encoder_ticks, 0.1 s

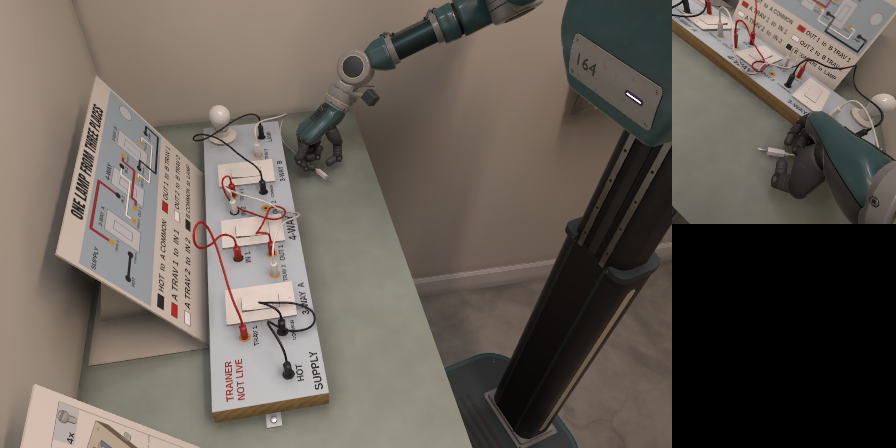R joints -42 43 21 88 93 -36 -42, 278 -447 12, 0 23 -97, 100 2 1, 12, tips 17 28 106, 18 66 108, 7 43 75, -10 40 66, -22 39 60. Torso joints 899. Base. Camera 609 394 787, -28 -63 -72, -92 39 1
1575,2539,2285,3055,3102,1636,1574,12,17,28,106,18,66,108,7,43,75,-10,40,66,-22,39,60,899,0,0,2048

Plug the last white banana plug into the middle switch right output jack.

1625,2538,2260,3002,3138,1586,1472,12,17,27,106,17,67,108,6,43,74,-10,40,66,-21,38,59,899,0,0,2048
